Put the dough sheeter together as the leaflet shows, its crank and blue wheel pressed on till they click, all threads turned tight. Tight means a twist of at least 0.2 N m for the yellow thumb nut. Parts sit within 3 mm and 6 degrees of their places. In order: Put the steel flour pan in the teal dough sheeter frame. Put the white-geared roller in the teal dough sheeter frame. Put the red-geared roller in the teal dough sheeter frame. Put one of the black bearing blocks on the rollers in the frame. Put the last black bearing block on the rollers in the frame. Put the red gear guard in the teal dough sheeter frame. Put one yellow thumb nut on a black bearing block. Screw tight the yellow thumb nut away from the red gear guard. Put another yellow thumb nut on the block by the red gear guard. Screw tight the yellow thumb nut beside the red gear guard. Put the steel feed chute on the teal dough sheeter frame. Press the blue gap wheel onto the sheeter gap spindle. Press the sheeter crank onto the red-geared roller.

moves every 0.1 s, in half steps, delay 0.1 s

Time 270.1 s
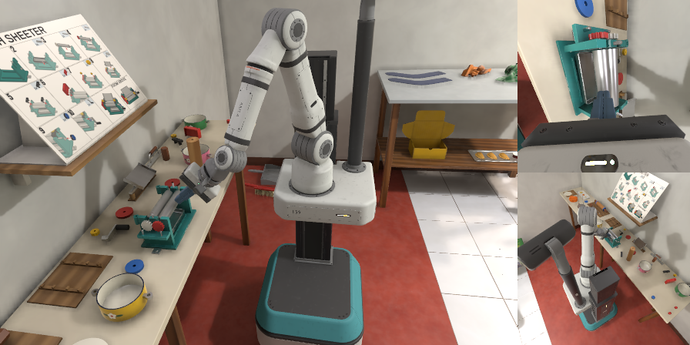C530 R429652473424564513437423511000e515539502

R507508498
R512518494499498502500
R512536492500498503500
R506550489501500506500
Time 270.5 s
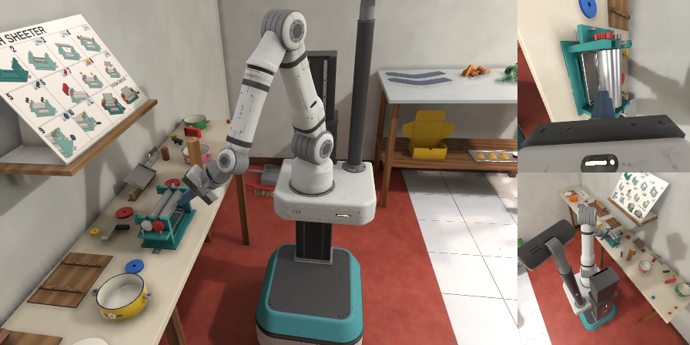C530 R431655472423563512438422510000e513540500

R486554492
R470548496500500503500
R465536502
R469528503
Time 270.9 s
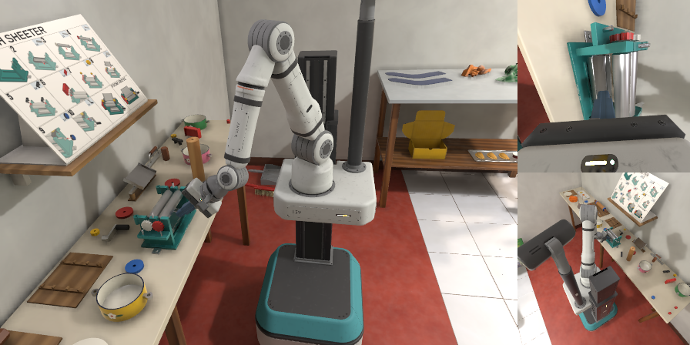C530 R427664471422561513439421510000e505544493

R472520503
R473520504
R476516504
R483514502
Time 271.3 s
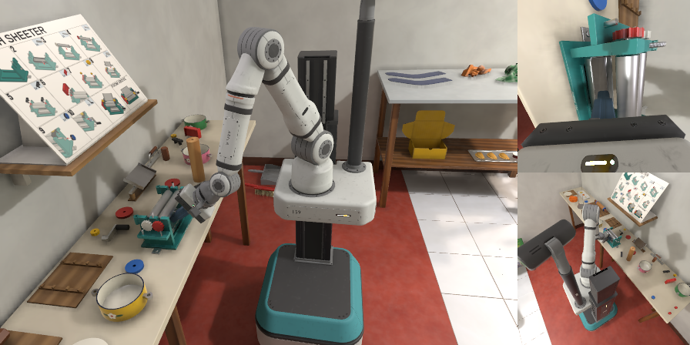C530 R421669472422562513439421510000e499548490

R490508502
hold
hold
hold
R503502500
